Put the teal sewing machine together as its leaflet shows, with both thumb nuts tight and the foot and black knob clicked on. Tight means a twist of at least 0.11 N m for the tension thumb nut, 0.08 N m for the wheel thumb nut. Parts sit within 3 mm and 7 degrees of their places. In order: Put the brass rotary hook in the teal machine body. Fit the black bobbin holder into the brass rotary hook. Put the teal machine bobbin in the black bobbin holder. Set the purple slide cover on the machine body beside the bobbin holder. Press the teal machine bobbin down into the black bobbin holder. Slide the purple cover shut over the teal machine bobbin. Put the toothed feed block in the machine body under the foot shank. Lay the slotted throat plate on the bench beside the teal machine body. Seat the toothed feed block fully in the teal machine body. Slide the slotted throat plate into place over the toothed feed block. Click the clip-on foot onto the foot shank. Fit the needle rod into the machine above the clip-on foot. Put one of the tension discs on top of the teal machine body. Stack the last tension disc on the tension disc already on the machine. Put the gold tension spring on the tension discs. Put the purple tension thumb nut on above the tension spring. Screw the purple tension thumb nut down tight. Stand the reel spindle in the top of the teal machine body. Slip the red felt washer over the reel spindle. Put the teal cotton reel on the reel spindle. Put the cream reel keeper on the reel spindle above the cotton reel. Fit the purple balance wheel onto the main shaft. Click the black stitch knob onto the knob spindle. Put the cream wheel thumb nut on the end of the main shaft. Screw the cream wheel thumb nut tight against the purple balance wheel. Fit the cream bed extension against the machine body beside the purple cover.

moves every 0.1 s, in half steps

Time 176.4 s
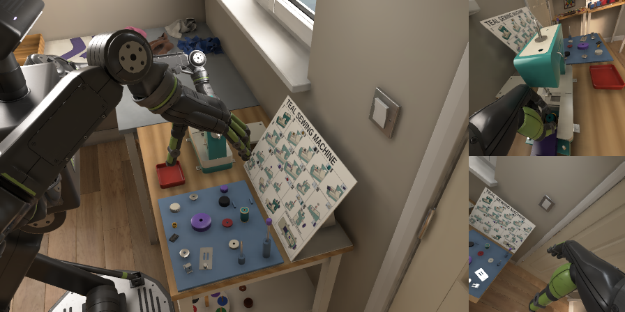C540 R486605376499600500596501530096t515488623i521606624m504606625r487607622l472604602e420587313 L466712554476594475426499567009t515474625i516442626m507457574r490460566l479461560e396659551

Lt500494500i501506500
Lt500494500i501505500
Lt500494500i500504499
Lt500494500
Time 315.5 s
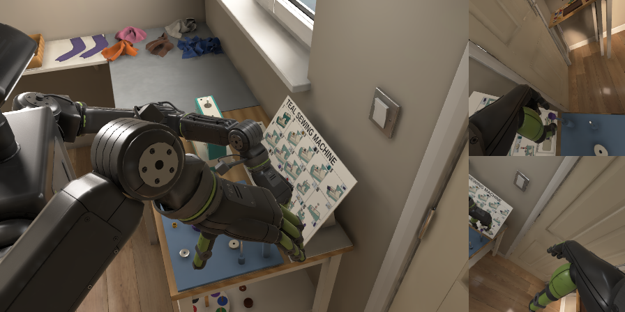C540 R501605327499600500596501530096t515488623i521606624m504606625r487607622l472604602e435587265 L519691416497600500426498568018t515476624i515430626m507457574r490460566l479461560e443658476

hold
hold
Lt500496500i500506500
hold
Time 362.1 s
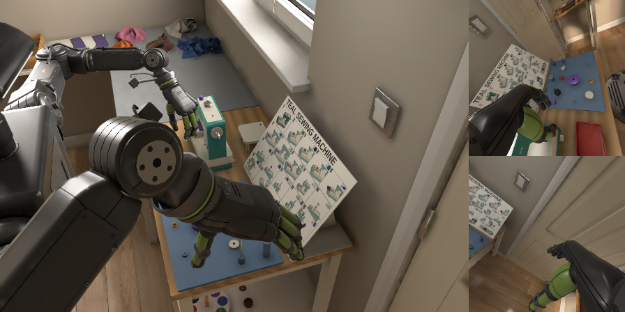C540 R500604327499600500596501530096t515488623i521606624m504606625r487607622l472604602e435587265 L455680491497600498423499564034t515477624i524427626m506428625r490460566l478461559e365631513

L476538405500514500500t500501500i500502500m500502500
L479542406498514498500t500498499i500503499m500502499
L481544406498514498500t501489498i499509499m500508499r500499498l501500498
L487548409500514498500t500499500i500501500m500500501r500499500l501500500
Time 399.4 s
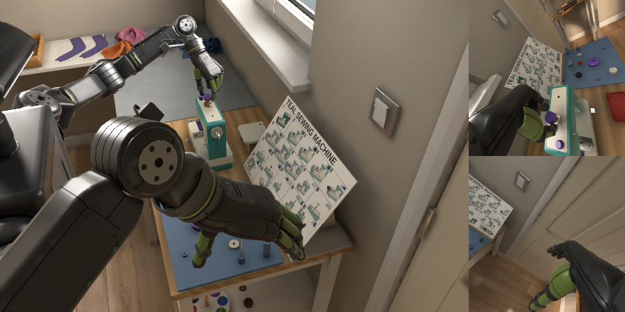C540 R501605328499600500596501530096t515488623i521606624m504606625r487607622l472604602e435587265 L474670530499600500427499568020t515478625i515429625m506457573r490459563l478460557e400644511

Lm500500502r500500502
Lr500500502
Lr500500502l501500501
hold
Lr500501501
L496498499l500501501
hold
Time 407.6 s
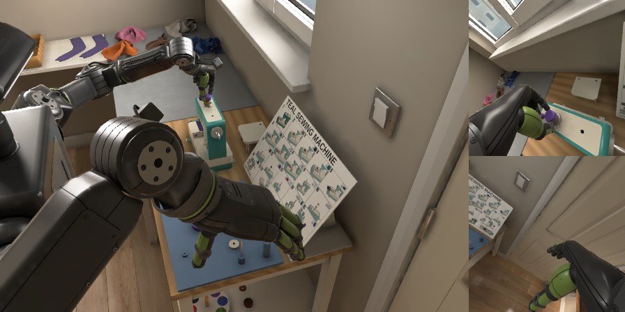C540 R501604327499600500596501530096t515488623i521606624m504606625r487607622l472604602e435587265 L474670530500600500460500408012t515472625i515434625m507457574r490459566l479461560e391647512

Li500505500
Lt501491498i501507498l500500499
Lt501483496i502513496m500500497r500500497l501500497
L498498498500504500500t502476493i503518493
L498498498500526500500m500500497
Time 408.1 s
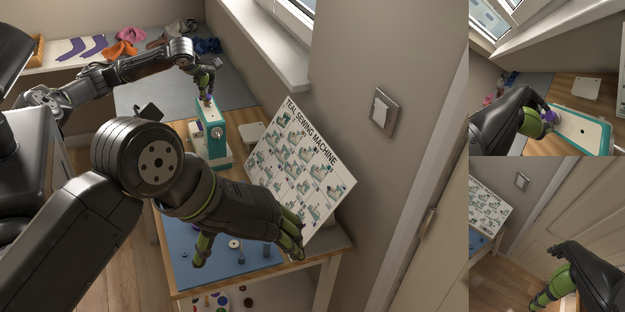C540 R501605328499600500596501530096t515488623i521606624m504606625r487607622l472604602e435587265 L474670530500600500459500409009t515471625i515436625m507456573r490459564l479461558e391647512

L500498500500554500500i503519493m500500497r500500497l501499497
L500498500500576500500m500500497
L500498498500590500500m500500497r499500497
L500498498500594500500m500500497r499500497l500500498
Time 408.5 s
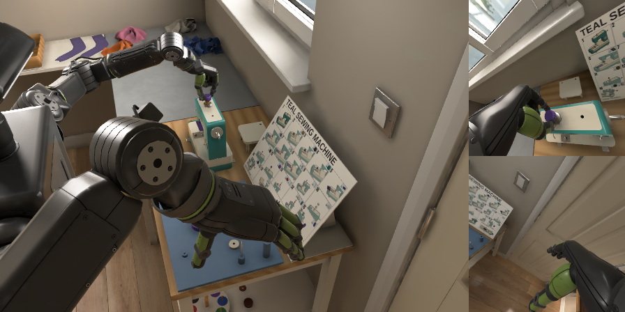C540 R500604327499600500596501530096t515488623i521606624m504606625r487607622l472604602e435587265 L474670530499600500419500442009t515470624i515436625m507456568r490459561l480460555e381643513

L500498498498594500500
L500498498498594500500m500500497r500499497l500500498
L501496496500594500500
L501496496500594500500m500500497r500499498l500499498
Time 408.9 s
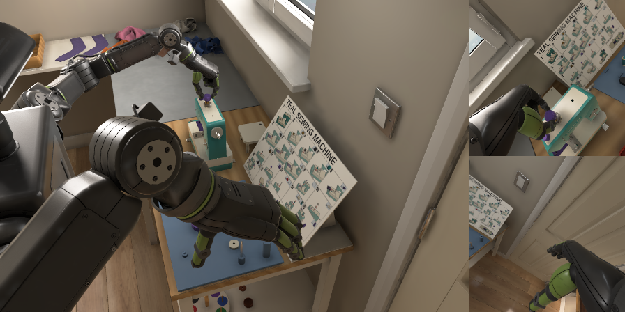C540 R500604328499600500596501530096t515488623i521606624m504606625r487607622l472604602e435587265 L474670530499600500400499508009t515470624i515436625m507456565r490459558l479460553e382643513

L499498496500594498500
L499498496500584498500
L499496496500570500500m500499499r500499499l500499499
L499496496500542502500
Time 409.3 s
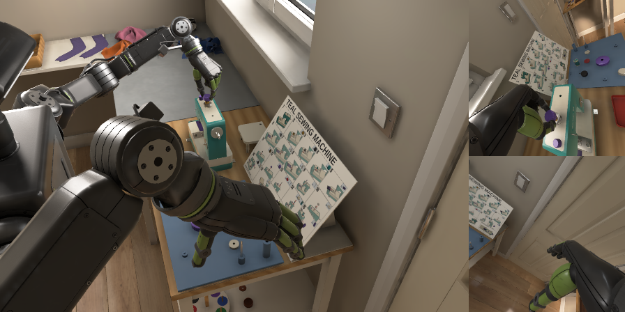C540 R501604328499600500596501530096t515488623i521606624m504606625r487607622l472604602e435587265 L474670530500600500423500564009t515470624i515436625m507456563r490458557l478459551e397645512

hold
hold
hold
Lt501489497i502510497
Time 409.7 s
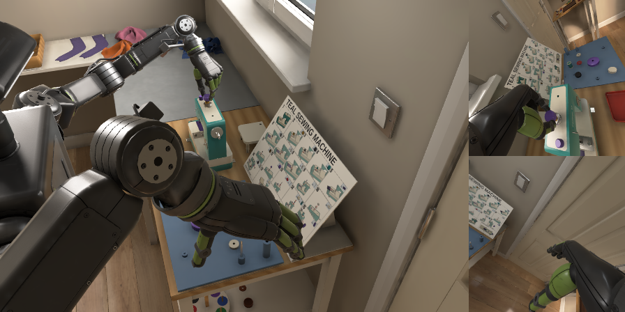C540 R501604328499600500596501530096t515488623i521606624m504606625r487607622l472604602e435587265 L474670530500600500427500569009t515470624i515437625m507455563r490458556l478459551e400644511

Lt501500500i500501500
Lt500502500i500498500
Lt500504500i500496500
Lt500505500i500493500m500500502r500501502l500501501
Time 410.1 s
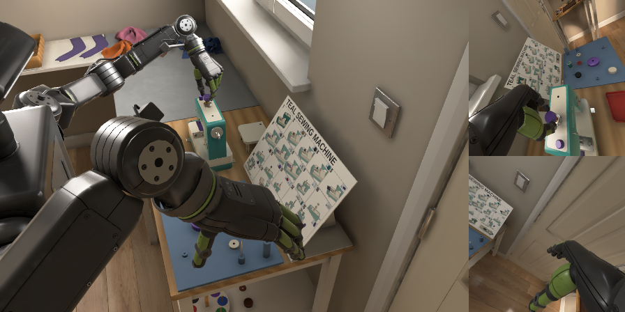C540 R501604328499600500596501530096t515488623i521606624m504606625r487607622l472604602e435587265 L474670530500600500427500569015t515475625i515434625m507455563r490458556l478459551e400644511

Lt500505499m500501506r500503503l501502505
Lt500503499i500497500r500501506
Lt500501500m499500506r500501504l500501503
L498498500500494500500t500499500m499500506r500500503l500500502
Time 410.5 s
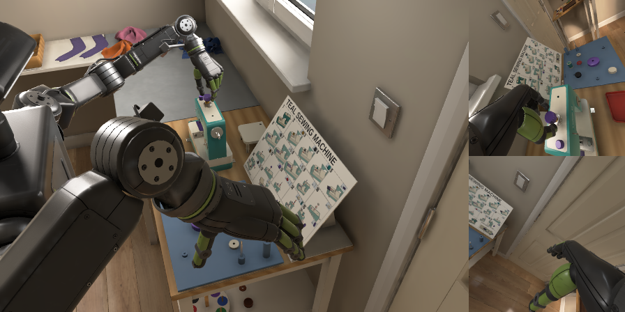C540 R501605328499600500596501530096t515488623i521606624m504606625r487607622l472604602e435587265 L474670530500600500427499569020t515478624i515429625m507456569r490460561l479461555e400644511

L498498500500482500500r500500502l500500502
L498498500502468498500r500500502
L498498500502452498500m500500502r500500502l500500502
L498496500500434500500r500500502
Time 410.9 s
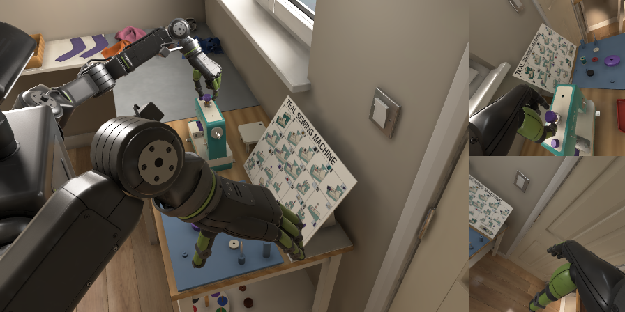C540 R501604328499600500596501530096t515488623i521606624m504606625r487607622l472604602e435587265 L474670530499600501410499544019t515477624i516429625m506457574r490460564l478461558e393645512

L498496498500422500500r500500502l500500502
L500498498500414498500r500500502e435478506
L500498498498412498500l501500501
L498498500498412498500
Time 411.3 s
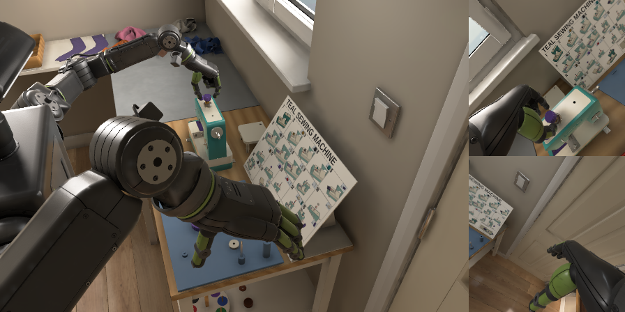C540 R500604328499600500596501530096t515488623i521606624m504606625r487607622l472604602e435587265 L474670530499600500402499482019t515477624i516429625m506457574r490460566l479461559e380642513

L498500500500410500500
L498498500500410500500
L500498500500410498500
L500498500500416498500
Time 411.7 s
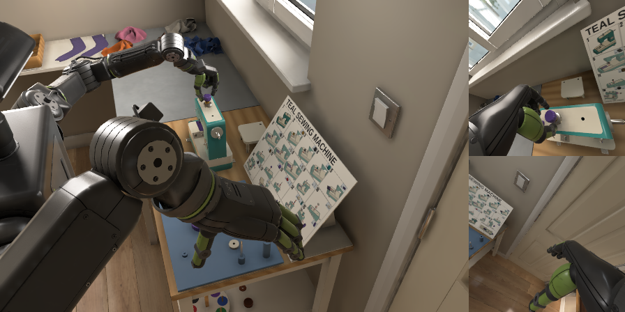C540 R500604327499600500596501530096t515488623i521606624m504606625r487607622l472604602e435587265 L474670530500600500434500425019t515477624i516429625m506457574r490460566l479461559e382643513

L498498498500426500500
L498498500500448502500
L498498500500476502500
hold
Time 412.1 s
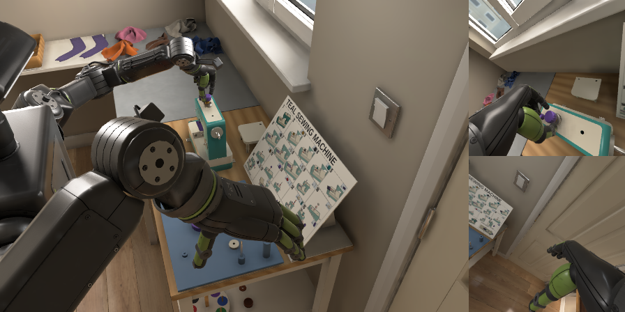C540 R501605327499600500596501530096t515488623i521606624m504606625r487607622l472604602e435587265 L474670530500600500460501408019t515477624i516429625m506457574r490460566l479461559e391647512

hold
Lt500496500i500504500
hold
Lt500496500i500504500
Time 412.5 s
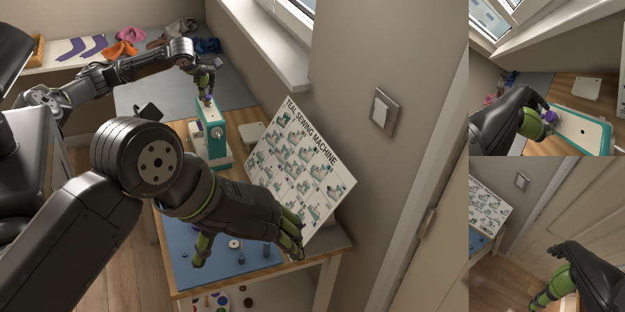C540 R501604327499600500596501530096t515488623i521606624m504606625r487607622l472604602e435587265 L474670530500600500460500408015t515474624i516432625m506457574r490460566l479461559e391647512

Lt500496500i500505500
Lt500496500
Lt500501500i500505500
Lt500499500i500501500
Lt501492498i501508498m500500499r500500499l500500499
Lt501484496i502515495m500500497r500500497l500500497
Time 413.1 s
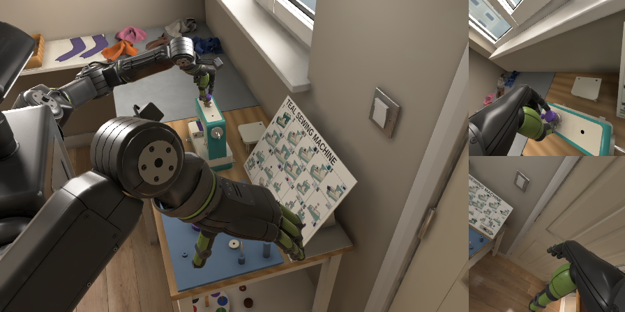C540 R501605328499600500596501530096t515488623i521606624m504606625r487607622l472604602e435587265 L474670530500600500460500408011t515472624i516436626m506457574r490460566l479461559e391647512

L498498498t502480494i503519493
L498498498500514500500m500500497r500500497
L498498498500542500500t502480494i503519493m500500497r500500497l501499498
L500498498500566500500m500500497l501499498
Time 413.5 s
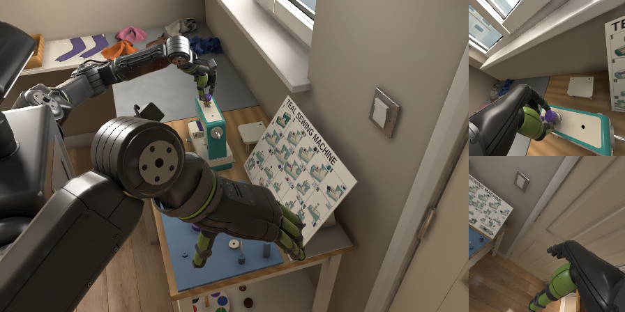C540 R501605328499600500595501530096t515488623i521606624m504606625r487607622l472604602e435587265 L474670530499600500442500419009t515471624i517437625m506456570r490460562l479460556e388646512

L500498498500582500500m500500497r500500497l501499498
L498498498498592500500m500500497r500500497l500500498
L499498496498594500500
L501496496500594500500i502519493m500500497r500499497l500500498
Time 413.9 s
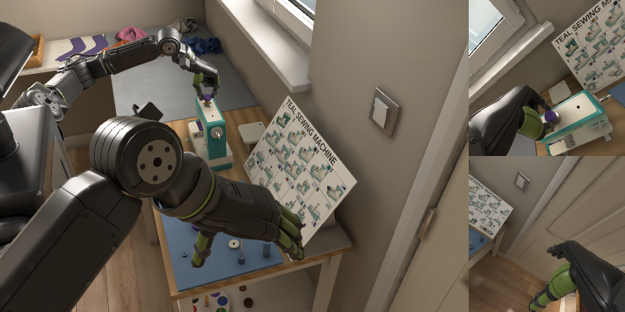C540 R500604328499600500596501530096t515488623i521606624m504606625r487607622l472604602e435587265 L474670530499600500404499473009t515471624i517437625m506456567r491460559l479460553e379641513

L501496496500594500500
L499496496498594500500m500500497l500499498
L499498496498594500500
L499496496500590498500m500499498r499499499
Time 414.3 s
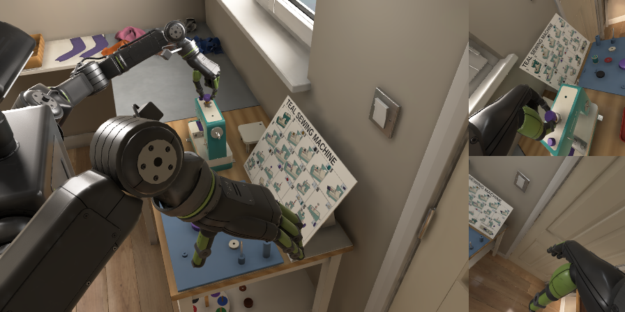C540 R501604328499600500596501530096t515488623i521606624m504606625r487607622l472604602e435587265 L474670530499600500409499542009t515471624i516437625m506456564r491459557l479459551e388644513

L499496496500580498500
L499496496500556500500
Lr500498499l500499500
L499496496502506500500
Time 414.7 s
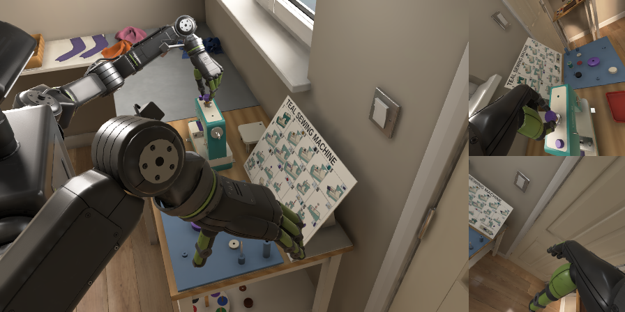C540 R501604328499600500596501530096t515488623i521606624m504606625r487607622l472604602e435587265 L474670530500600500427500569010t515471624i516437625m506455563r490458556l478459551e400644511

hold
hold
Lt501490497i501510497
Lt501500500i500501500
Lt500502500i500498500
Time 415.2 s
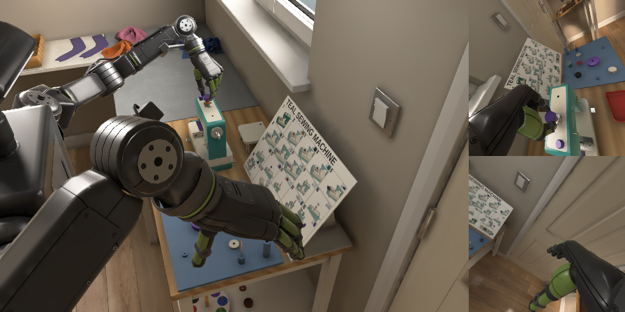C540 R501604328499600500596501530096t515488623i521606624m504606625r487607622l472604602e435587265 L474670530500600500428500569011t515473624i516437625m506455563r490457556l478458551e400644511

Lt500503500i500495500
Lt500504500i500493500m500500502r500501502l500501501
Lm500501506r500504504l501502505
Lr500501505l500501503
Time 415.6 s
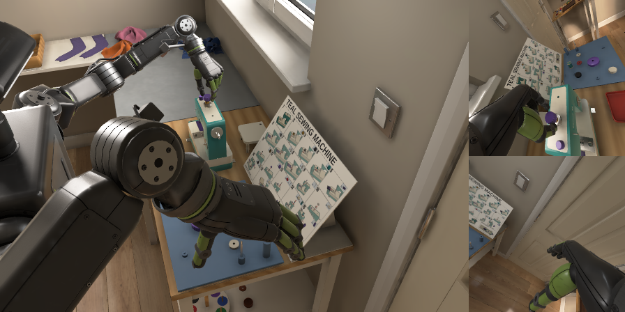C540 R501605327499600500596501530096t515488623i521606624m504606625r487607622l472604602e435587265 L474670529500600501428500569019t515477625i516430625m506456566r490459558l478459554e400644511

Li499499500m500500506r500501503l501502505
L496498499500494500500m500500506r500499505l500501504
L496498499500482500500m500500505
L498498500502468500500t500499500
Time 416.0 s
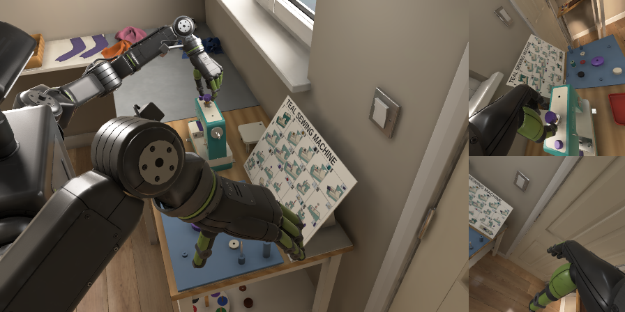C540 R501605328499600500596501530096t515488623i521606624m504606625r487607622l472604602e435587265 L474670530500600501424500565020t515478625i515430625m506456572r490459563l478461558e398644511

L498498500502452500500m500500502r500500502l500500501
L498498500500434500500l501500501e437496509
L498498500500420498500
L498498500500414498500r500501501
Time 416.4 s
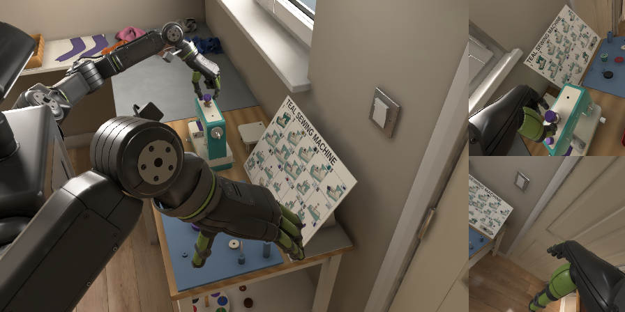C540 R501604328499600500596501530096t515488623i521606624m504606625r487607622l472604602e435587265 L474670530499600501403499523019t515477625i515429625m506457574r490459565l479461559e385644513

L500496498498412498500
L500498498498412498500
L500500500500412500500
L498498500500410500500
